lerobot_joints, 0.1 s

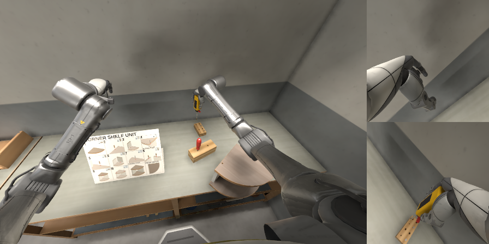R joints 46 25 -20 79 37 -74 5, 799 -215 293, 3 1 -100, 92 40 3, 35, tips 14 23 134, 25 75 135, 6 75 135, -12 72 131. L joints 38 36 -22 122 11 -89 35, 692 254 467, 42 13 -90, -91 9 -41, 42, tips 12 -11 131, 16 -91 132, 7 -47 80, -11 -44 71. Torso joints 930. Base. Head -9 45. Camera 139 -13 811, 70 -11 -71, -16 -99 0
{"right_j1.pos": 46.1, "right_j2.pos": 25.4, "right_j3.pos": -20.0, "right_j4.pos": 79.5, "right_j5.pos": 37.2, "right_j6.pos": -74.3, "right_j7.pos": 5.1, "right_grip.pos": 34, "right_thumb_x.pos": 14.1, "right_thumb_y.pos": 23.1, "right_thumb_z.pos": 133.9, "right_index_x.pos": 24.5, "right_index_y.pos": 74.5, "right_index_z.pos": 135.4, "right_middle_x.pos": 6.0, "right_middle_y.pos": 74.9, "right_middle_z.pos": 135.3, "right_ring_x.pos": -11.9, "right_ring_y.pos": 71.6, "right_ring_z.pos": 131.2, "left_j1.pos": 37.6, "left_j2.pos": 36.5, "left_j3.pos": -22.3, "left_j4.pos": 122.3, "left_j5.pos": 11.1, "left_j6.pos": -89.3, "left_j7.pos": 35.2, "left_grip.pos": 41, "left_thumb_x.pos": 12.3, "left_thumb_y.pos": -10.7, "left_thumb_z.pos": 130.9, "left_index_x.pos": 16.2, "left_index_y.pos": -91.0, "left_index_z.pos": 131.9, "left_middle_x.pos": 6.8, "left_middle_y.pos": -46.9, "left_middle_z.pos": 80.2, "left_ring_x.pos": -10.8, "left_ring_y.pos": -43.6, "left_ring_z.pos": 71.1, "t1.pos": 930.0, "forward.pos": 0.0, "left.pos": 0.0, "turn_left.pos": 0.0, "pan.pos": -9.1, "tilt.pos": 44.6}

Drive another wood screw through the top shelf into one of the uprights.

{"right_j1.pos": 47.7, "right_j2.pos": 25.8, "right_j3.pos": -18.6, "right_j4.pos": 73.0, "right_j5.pos": 33.0, "right_j6.pos": -71.2, "right_j7.pos": 9.7, "right_grip.pos": 20, "right_thumb_x.pos": 14.1, "right_thumb_y.pos": 72.2, "right_thumb_z.pos": 111.9, "right_index_x.pos": 22.5, "right_index_y.pos": 45.5, "right_index_z.pos": 124.5, "right_middle_x.pos": 5.5, "right_middle_y.pos": 58.3, "right_middle_z.pos": 129.2, "right_ring_x.pos": -11.8, "right_ring_y.pos": 64.0, "right_ring_z.pos": 128.6, "left_j1.pos": 37.5, "left_j2.pos": 36.5, "left_j3.pos": -22.3, "left_j4.pos": 122.4, "left_j5.pos": 11.1, "left_j6.pos": -89.3, "left_j7.pos": 35.2, "left_grip.pos": 41, "left_thumb_x.pos": 12.1, "left_thumb_y.pos": -10.6, "left_thumb_z.pos": 130.9, "left_index_x.pos": 15.7, "left_index_y.pos": -91.1, "left_index_z.pos": 131.5, "left_middle_x.pos": 6.8, "left_middle_y.pos": -47.4, "left_middle_z.pos": 79.9, "left_ring_x.pos": -10.8, "left_ring_y.pos": -43.5, "left_ring_z.pos": 70.7, "t1.pos": 930.1, "forward.pos": 0.1, "left.pos": 0.0, "turn_left.pos": 0.0, "pan.pos": -9.2, "tilt.pos": 44.6}
